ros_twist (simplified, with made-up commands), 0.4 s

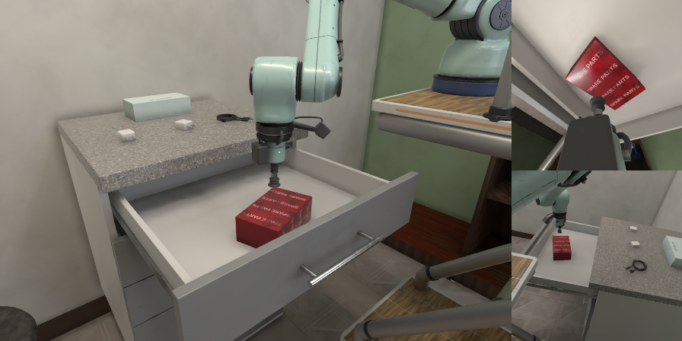R 336 580 123, 0 0 -100, 96 -26 0, 40. Camera -80 945 393, 73 -56 -40, -61 -79 -1

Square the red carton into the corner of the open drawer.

twist: {linear: {x: 0.009, y: -0.002, z: -0.017}, angular: {x: 0.00, y: 0.01, z: 0.00}}
gripper: {position: 0.040}
